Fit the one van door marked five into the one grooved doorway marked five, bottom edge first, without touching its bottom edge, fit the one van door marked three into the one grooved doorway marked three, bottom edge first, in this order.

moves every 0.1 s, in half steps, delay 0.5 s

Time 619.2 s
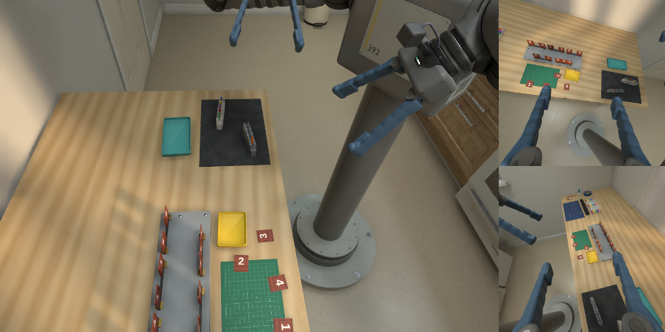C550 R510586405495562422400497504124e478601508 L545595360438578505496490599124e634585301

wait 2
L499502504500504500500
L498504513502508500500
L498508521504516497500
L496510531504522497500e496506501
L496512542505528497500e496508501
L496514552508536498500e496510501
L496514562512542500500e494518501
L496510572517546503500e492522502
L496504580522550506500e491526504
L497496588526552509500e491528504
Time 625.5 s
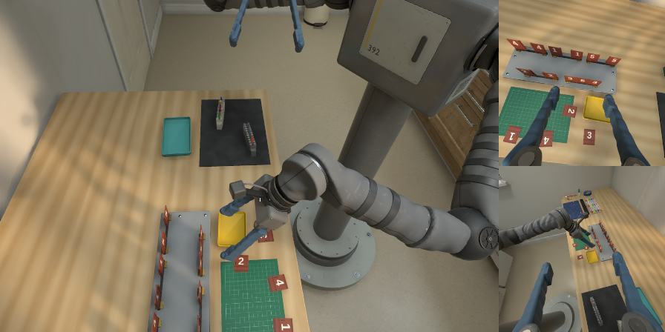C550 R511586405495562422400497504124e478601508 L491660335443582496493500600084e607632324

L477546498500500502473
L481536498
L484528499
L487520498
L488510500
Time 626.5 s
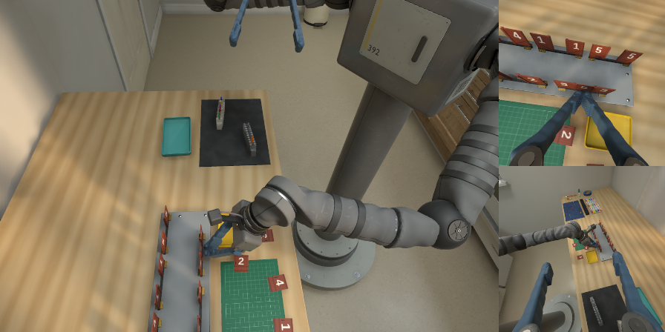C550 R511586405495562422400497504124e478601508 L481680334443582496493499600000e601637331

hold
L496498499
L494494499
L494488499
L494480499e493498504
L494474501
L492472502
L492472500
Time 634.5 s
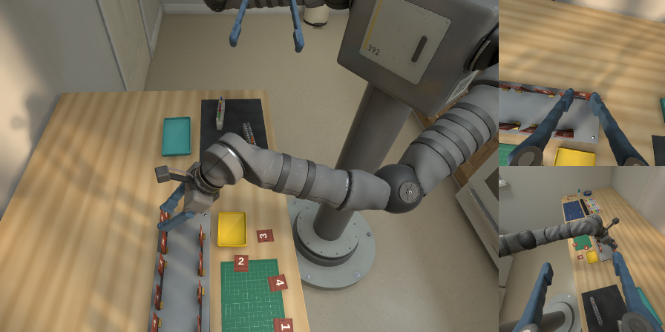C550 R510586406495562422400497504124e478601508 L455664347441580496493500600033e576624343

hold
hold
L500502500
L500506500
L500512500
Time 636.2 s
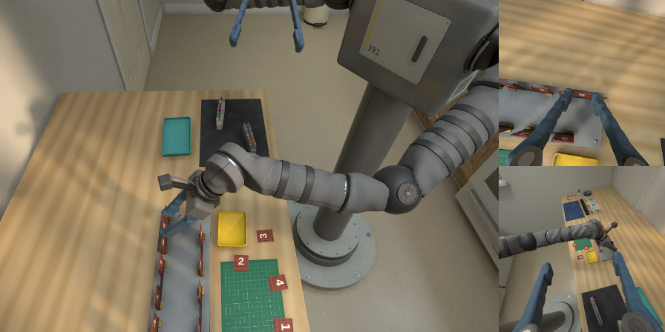C550 R511586405495562422400497504124e478601508 L455671347440580496493500600046e577626344

L506484501
L514470499500502498500
L524462499497504495495
L541458500496512489500e510490480
L555464501492520481500
L573476500488528472500
L583486498487534466500
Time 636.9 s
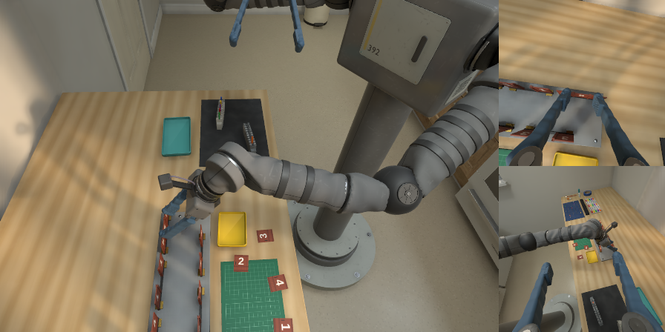C550 R510586405495562422400497504124e478601508 L455670347440580496493500600046e577626344

L591492498484540462500
L593496498484542460500
L595496497484542458500
L595498497483542456500
L595496495485540456500
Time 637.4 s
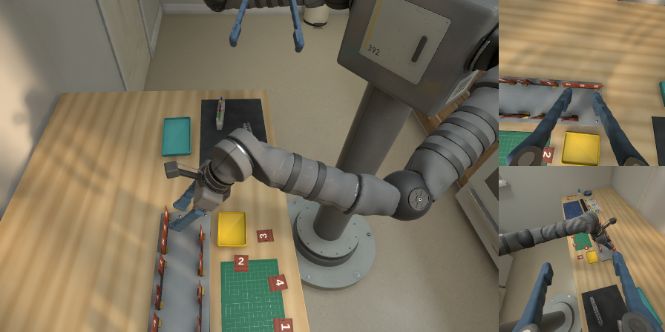C550 R511586405495562422400497504124e478601508 L464662347447585498503504600041e580624339

L595500497486540458500
L593508496486538460500
L589518497486536462500
L585532497487534466500
L581542496487530468500
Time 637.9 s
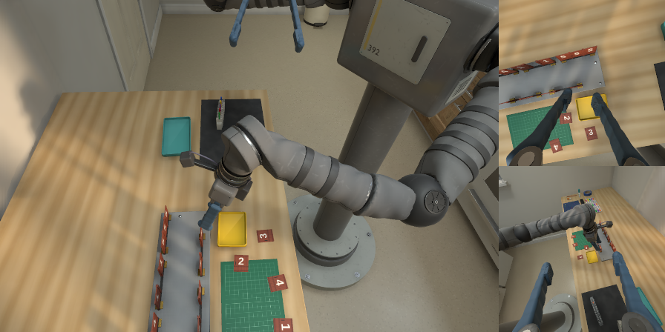C550 R511586405495562422400497504124e478601508 L485661347474597499536511593041e582617332

L577550497490528471500
L571550496491524475500
L558546497494520479500
L544536497495514485500
L524524499496508491500
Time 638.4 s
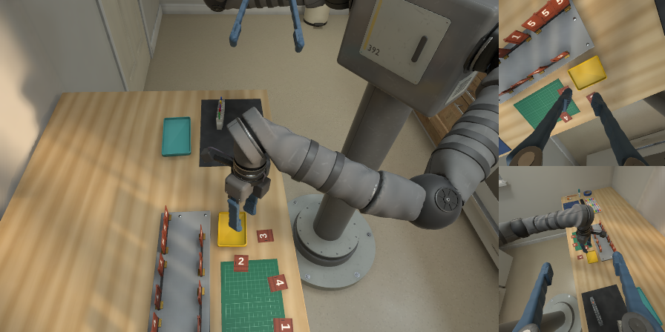C550 R510586406495562422400497504124e478601508 L504664347499600492562507579041e584614328

L512514500
hold
L502502500500500498500
hold
L500500500
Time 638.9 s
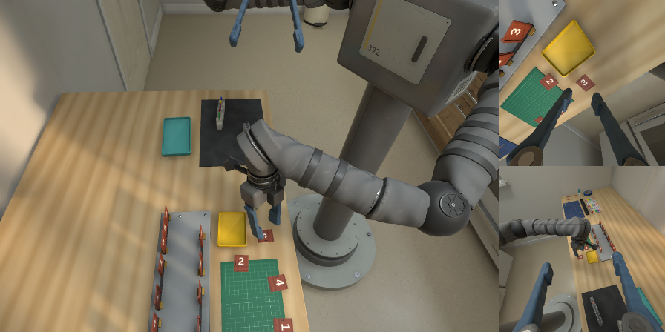C550 R511586405495562422400497504124e478601508 L516672346512598486573501568041e587616327

hold
hold
L500506500
L500514500
L500526500
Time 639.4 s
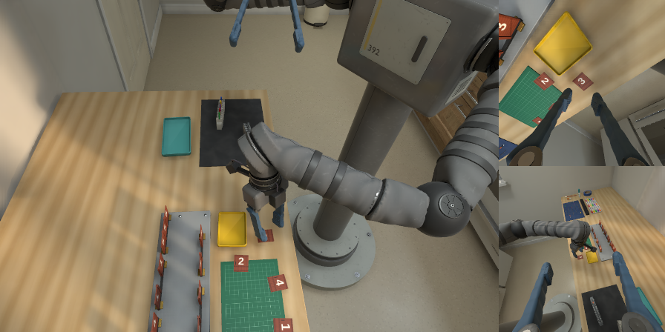C550 R511586405495562422400497504124e478601508 L518674346514598484574500567041e587617327

L500536500
L500540502
L500538500
L500532500
L500526500
L500518500
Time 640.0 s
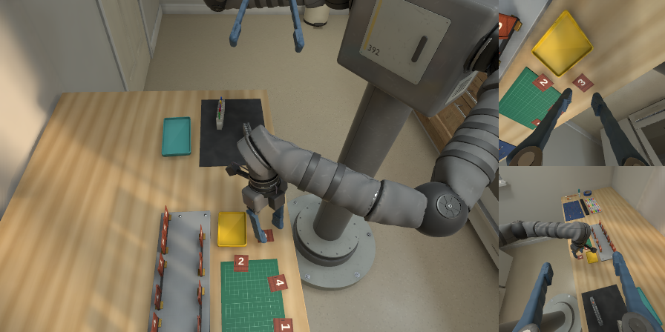C550 R511586405495562422400497504124e478601508 L518678346514598485574500567041e587619328

L500514500
L500510500
L500512500
hold
hold
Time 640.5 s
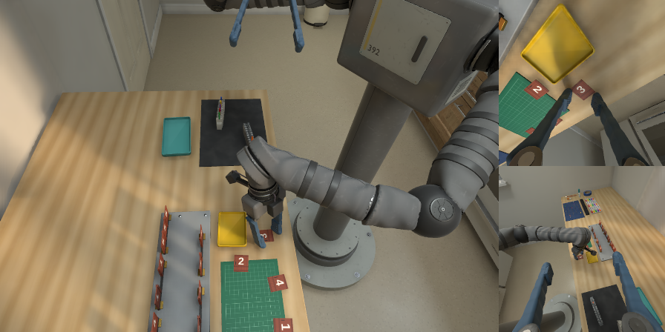C550 R511586405495562422400497504124e478601508 L518684346514598485574500567041e588623330

hold
L502512502500492500500
L502512502500484500500e499508506
L505512503500466500500
L505512503500450498500
L507512505500432498500
L507512505500420498500
L507512507500412500500
